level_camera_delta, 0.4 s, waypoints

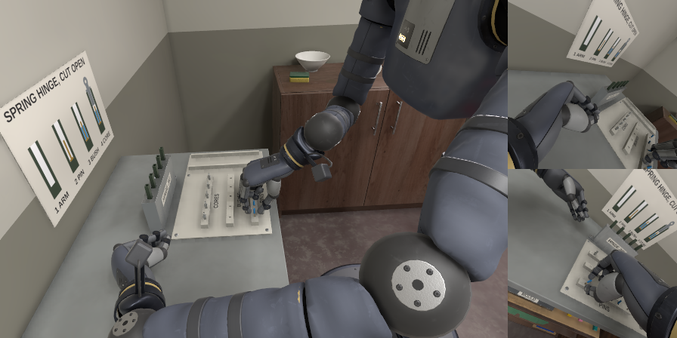R -13 466 506, -17 99 -1, -98 -17 -4, 3, tips 14 34 124, 16 61 126, 6 43 73, -10 41 63, -22 40 58. L -185 432 396, 31 34 89, 94 0 -33, 0, tips 14 -39 123, 22 -48 125, 4 -49 125, -12 -51 122, -28 -53 110. Base. Camera 499, -2 58 81, 100 3 0

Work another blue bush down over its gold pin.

R499482506t500500500i500499500m500500501r500500502l501500501 L500500500t501497500i501498500m500500499r500500500l500500500 B500500500
